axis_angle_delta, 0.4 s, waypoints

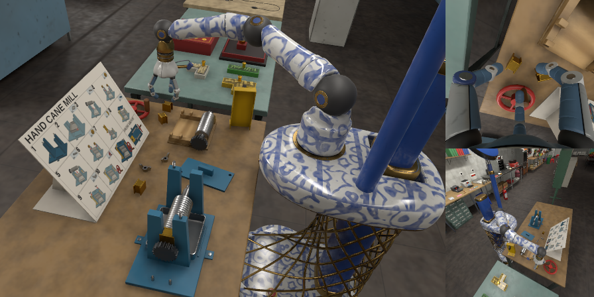R 621 -245 82, -2 2 -100, 6 100 1, 64, tips 0 -40 147, 34 20 146, -35 20 146. Base. Camera 247 861 807, 9 -76 -65, -98 -19 8

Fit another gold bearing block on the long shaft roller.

position: 0.1 0.1 -0.1; rotation: -0.49 -0.86 -0.15 0.9; gripper: 5.8; thumb: 0.0 -0.5 0.0; index: -0.9 -0.5 0.0; middle: 0.8 -0.5 0.0
base: 0.0 0.0 0.0
